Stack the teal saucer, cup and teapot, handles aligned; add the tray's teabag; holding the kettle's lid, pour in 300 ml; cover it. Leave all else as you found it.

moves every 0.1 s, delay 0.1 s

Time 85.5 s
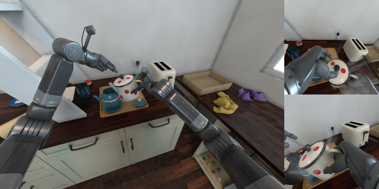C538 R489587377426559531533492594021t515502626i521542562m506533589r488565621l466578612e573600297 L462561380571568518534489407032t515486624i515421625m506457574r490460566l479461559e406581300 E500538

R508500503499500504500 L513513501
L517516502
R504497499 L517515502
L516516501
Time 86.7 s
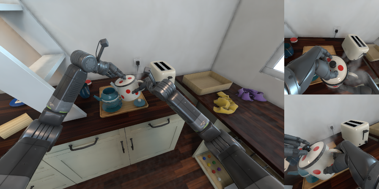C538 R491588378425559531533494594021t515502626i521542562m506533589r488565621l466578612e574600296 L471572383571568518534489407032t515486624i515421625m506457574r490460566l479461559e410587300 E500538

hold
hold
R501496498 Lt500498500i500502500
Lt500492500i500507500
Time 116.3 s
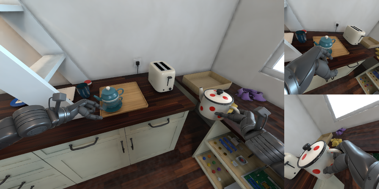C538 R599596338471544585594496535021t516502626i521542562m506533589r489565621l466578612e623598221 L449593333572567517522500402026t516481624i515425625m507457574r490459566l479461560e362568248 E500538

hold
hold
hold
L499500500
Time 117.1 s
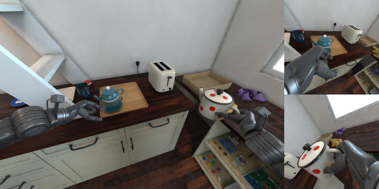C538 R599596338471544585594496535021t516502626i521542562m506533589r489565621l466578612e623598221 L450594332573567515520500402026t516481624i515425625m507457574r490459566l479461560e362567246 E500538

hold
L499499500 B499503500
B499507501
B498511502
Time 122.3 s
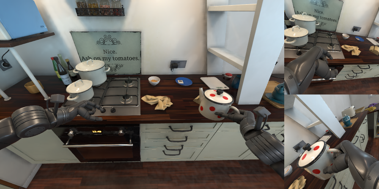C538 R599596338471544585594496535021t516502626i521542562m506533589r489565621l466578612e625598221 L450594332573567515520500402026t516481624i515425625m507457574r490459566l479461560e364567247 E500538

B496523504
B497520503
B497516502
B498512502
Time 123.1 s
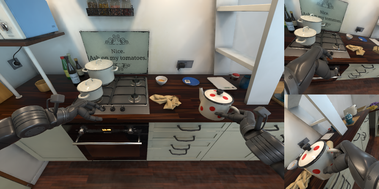C538 R599596338471544585594496535021t516502626i521542562m506533589r489565621l466578612e624598221 L450594332573567515520500402026t516481624i515425625m507457574r490459566l479461560e362567247 E500538

hold
hold
hold
R482498514502498500500
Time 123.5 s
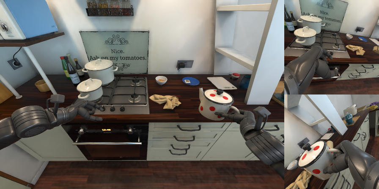C538 R599596338471544585594496535021t516502626i521542562m506533589r489565621l466578612e623598221 L450594332573567515520500402026t516481624i515425625m507457574r490459566l479461560e362567246 E500538

R465498529502495501500
R456497538502494501500i500500503r498501501
R456498539502494500500t501505501i500499505r497501502
R456498537503493500500t501505500i500500506r496502502
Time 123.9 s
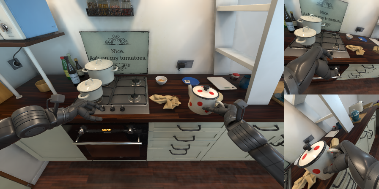C538 R585597349465544583591496540020t516503626i521542564m506533589r487565621l466578612e621602235 L450594332573567515520500402026t516481624i515425625m507457574r490459566l479461560e362567246 E500538

R456497536503493501500i500500501r498500502e473519546
R456497534503494501500i500500495r501500502
R456497533503494501500i500499493r504500502
R454499532502493501500
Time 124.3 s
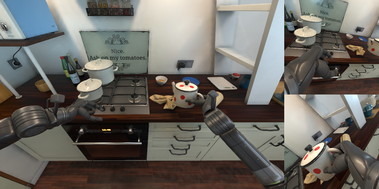C538 R567597364458542580587495548019t516504626i521542569m506533589r485565622l466578612e610610254 L450594332573567515520500402026t516481624i515425625m507457574r490459566l479461560e362567246 E500538

R455499530502494501500e468508535
R455500528502494501500
R455500527503494501500
R455501524503494501500
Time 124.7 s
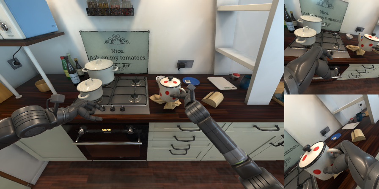C538 R549598377451542577583495556019t516503626i521541567m506533589r488566622l466578612e597614269 L450594332573567515520500402026t516481624i515425625m507457574r490459566l479461560e362567246 E500538

R454501523502494501500e468500525
R454501522502494501500e468498525
R455501521502495502500e467497522
R454502521502495502500
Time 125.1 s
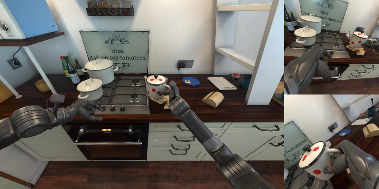C538 R530599387445541573578493562019t515503626i521541567m506533589r488566622l466578612e584614280 L450594332573567515520500402026t516481624i515425625m507457574r490459566l479461560e362567246 E500538

R454501521502494502500
R454502521502494502500
R455501521502494502500e466490519
R454501521502494502500r499500499e465487519
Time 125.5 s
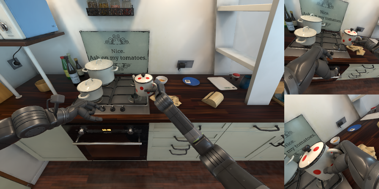C538 R510602397439540569573494568019t515503626i521541567m506533589r488566622l466578612e570613288 L450594332573567515520500402026t516481624i515425625m507457574r490459566l479461560e362567246 E500538

R456503519502495502500t502504500r499500498e465487516
R466512514502496502500r499500498
R479520508
R492524503500499502500t502503500i500500496r501499501
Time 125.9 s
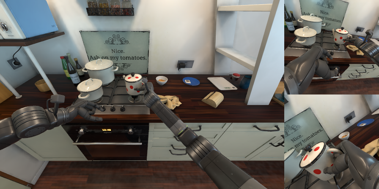C538 R494606405434538565568493573019t515503626i521541566m506533589r486566620l466578612e557608294 L450594332573567515520500402026t516481624i515425625m507457574r490459566l479461560e363567246 E500538

R499522500498499503500t502503499i500500495r503496502
R505516499494499501500
R507510499491498498500
R506504499
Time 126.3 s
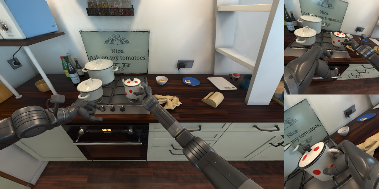C538 R494615406433542561567498574021t516502624i521541564m506533589r489564621l466578612e554609294 L450594332573567515520500402026t516481624i515425625m507457574r490459566l479461560e363567246 E500538

Rr498501500
Rr497503500
Rr496504500
Rt499494500i500497503m500503508r498509500l503510498
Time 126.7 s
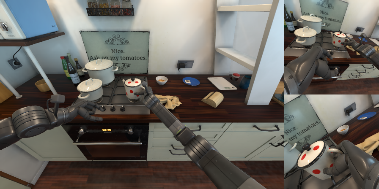C538 R494616406433545559566500575020t517502624i521541562m506533589r487566622l466578612e555607295 L450594332573567515520500402026t516481624i515425625m507457574r490459566l479461560e363567246 E500538

Rt497487499i500498504r502512501
Rt497484497i501499506m500503507r503513501l503510497
R501500499498500499500t497483495i501500507m500502505r502513501l504509497
Rt498481492i501500507m500501505r501512500l503508497
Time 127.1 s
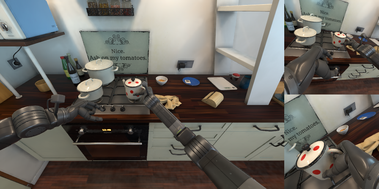C538 R495616406433545559566500575034t515489623i521539568m506536597r488579623l470586610e555607295 L450594332573567515520500402026t516481624i515425625m507457574r490459566l479461560e363567246 E500538

Rt498486494i501499505r500509499l501507497
Ri500497502m500500504
Rt499496498i499496501m500501504
Ri498496501r500501500
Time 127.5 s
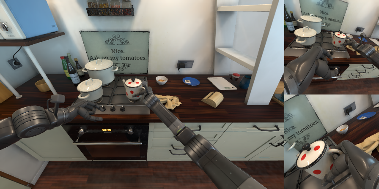C538 R495616406433546558566501575048t513474617i522537574m506537603r488590622l473591608e555607295 L450594332573567515520500402026t516481624i515425625m507457574r490459566l479461560e363567246 E500538

Rt499497498i499498502r500501500
Ri499499504
Rt499497498i500499504
Ri500499504
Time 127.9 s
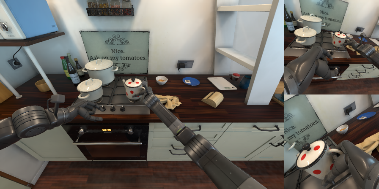C538 R495616406433547558566501575049t512472616i520534577m506538605r488591622l473591608e555607295 L450594332573567515520500402026t516481624i515425625m507457574r490459566l479461560e363567246 E500538

Ri500499504
Ri499499504
Ri499499504
R501499500i500499504
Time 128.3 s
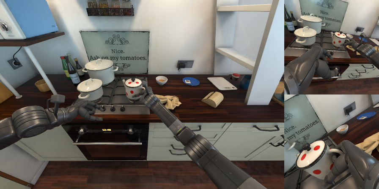C538 R494616406433547558566501575048t512472616i520533582m506538605r488591622l473591608e555607295 L450594332573567515520500402026t516481624i515425625m507457574r490459566l479461560e363567246 E500538

Ri500499504
Ri500499504
Ri500499504
Ri500500504
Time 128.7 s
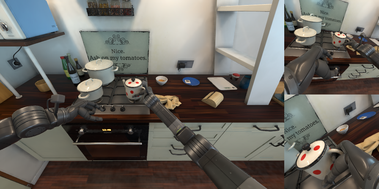C538 R494617406433547558566501575047t512472616i520531587m506538605r488591622l473591608e555607296 L450594332573567515520500402026t516481624i515425625m507457574r490459566l479461560e363567246 E500538

Ri500500504
Ri500500504
R501499499i500500504
Ri500500504
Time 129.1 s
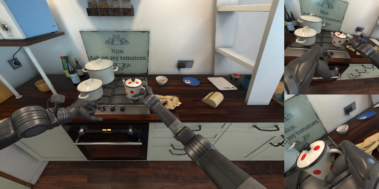C538 R494617406433547558566501575047t512472616i520531593m506538605r488591622l473591608e555607296 L450594332573567515520500402026t516481624i515425625m507457574r490459566l479461560e363567246 E500538

Ri500501504
Ri500501504
Ri500501504
hold
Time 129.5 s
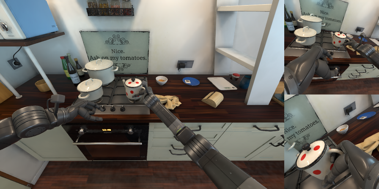C538 R494617406433547558566501575048t512472616i520532598m506538605r488591622l473591608e555607296 L450594332573567515520500402026t516481624i515425625m507457574r490459566l479461560e363567246 E500538

Ri500500502
hold
hold
R507499503500494499500
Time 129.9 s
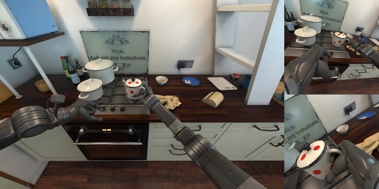C538 R494617406433547558566501575048t512472616i520532600m506538605r488591622l473592608e555607296 L450594332573567515520500402026t516481624i515425625m507457574r490459566l479461560e363567246 E500538

R514499508501489499500
R519498513501491500500
R517497513
R518493503e515494503
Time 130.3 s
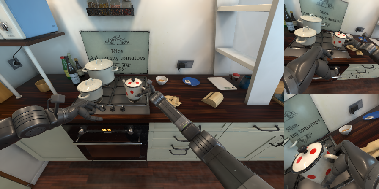C538 R499617410428547551557500582048t512472616i520532600m506538605r488591622l473592608e560603298 L450594332573567515520500402026t516481624i515425625m507457574r490459566l479461560e362567246 E500538

R521490490e525502496
R526487482e531506491
R528484481e531505489
R531481481500501500500i500500499e531502489
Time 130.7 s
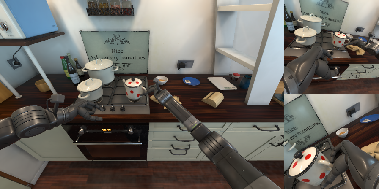C538 R508612406428547551558500582048t512472616i520532601m506538605r488591622l473592608e569603296 L450594332573567515520500402026t516481624i515425625m507457574r490459566l479461560e363567246 E500538

R533477480500503500500e533500488
R534476479500503500500
R535475480500503500500
R537473480500503500500
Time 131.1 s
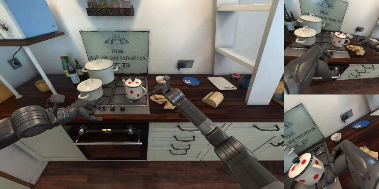C538 R521604398430547554561500580048t512472616i520532600m506538605r488591622l473592608e582604291 L450594332573567515520500402026t516481624i515425625m507457574r490459566l479461560e362567246 E500538

R534476481500503500500
R522484487
hold
R501498499
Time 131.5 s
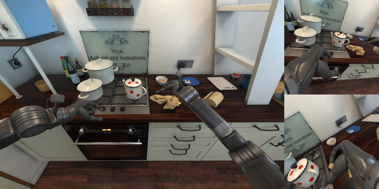C538 R532596392432547556563500577048t512472616i520532600m506538605r488591622l473592608e593602287 L450594332573567515520500402026t516481624i515425625m507457574r490459566l479461560e362567246 E500538

hold
hold
hold
Rt503526508i502543525m499535518r500501500l500501500
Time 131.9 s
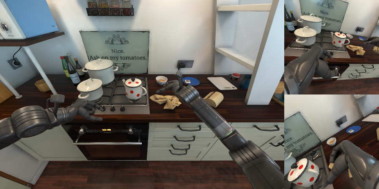C538 R532596392432547556563500577048t512472616i520532600m506538605r488591622l473593608e593602286 L450594332573567515520500402026t516481624i515425625m507457574r490459566l479461560e362567246 E500538

Rt503521508i501558527m498558520r500507500l500505498
Rt503516507i501559520m499559516r500510500l500507497
Rt502499501i500540501m500538503r500512500l500508496
Rm500517499l499507496
